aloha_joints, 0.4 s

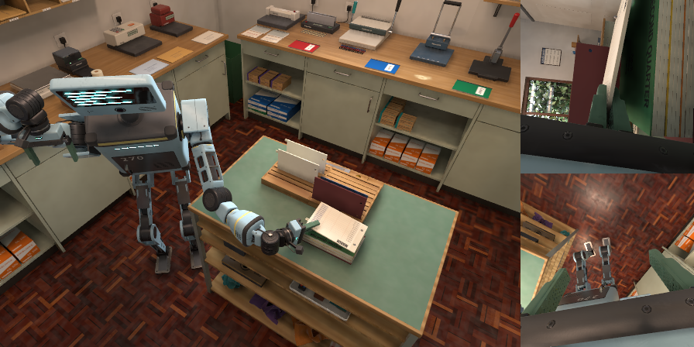R joints 164 40 -85 98 -49 115 -111, 382 -202 434, 0 0 -100, 0 -100 0, 110. L joints 80 4 46 54 -116 -70 -11, 520 677 92, -32 94 -7, -6 -9 -99, 4. Torso joints 371. Base. Camera 1313 334 1166, -72 11 -69, 15 99 0
[1.392, 0.078, 0.802, 0.940, -2.016, -1.230, -0.199, 0.04, 2.856, 0.707, -1.486, 1.717, -0.848, 2.013, -1.935, 1.00, 0.371, 0.000, 0.000, 0.000]

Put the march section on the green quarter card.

[1.378, 0.089, 0.798, 0.900, -2.013, -1.242, -0.156, 0.13, 2.856, 0.708, -1.485, 1.718, -0.848, 2.013, -1.935, 1.00, 0.371, 0.000, 0.000, 0.000]
